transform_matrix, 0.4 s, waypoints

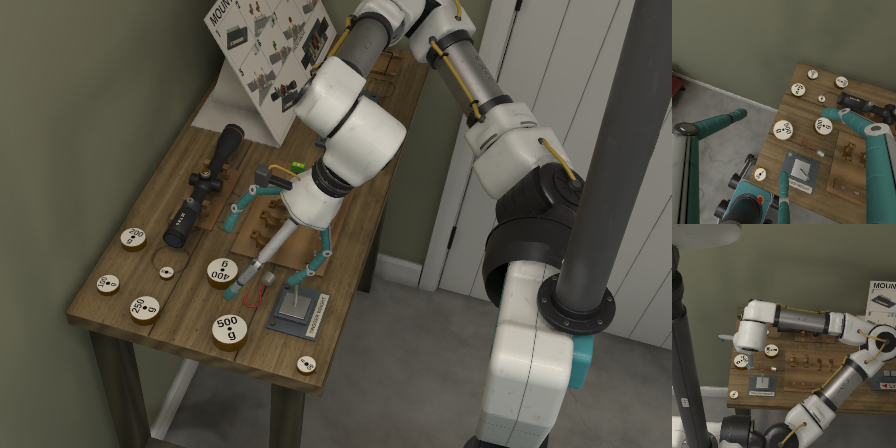R 436 -61 183, 46 17 -87, -8 -97 -24, 128, tips 0 -70 200, 61 35 200, -61 36 200. Camera 179 623 1092, 13 -66 -74, -96 -28 8
matrix: 0.882 -0.082 0.465 0.436 -0.181 -0.968 0.173 -0.061 0.436 -0.236 -0.869 0.183; gripper: 0.128; thumb: 0.000 -0.070 0.200; index: 0.061 0.035 0.200; middle: -0.061 0.036 0.200

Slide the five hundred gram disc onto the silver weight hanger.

matrix: 0.927 -0.105 0.361 0.443 -0.164 -0.977 0.137 -0.057 0.338 -0.186 -0.922 0.158; gripper: 0.095; thumb: 0.000 -0.051 0.200; index: 0.045 0.026 0.200; middle: -0.045 0.027 0.200
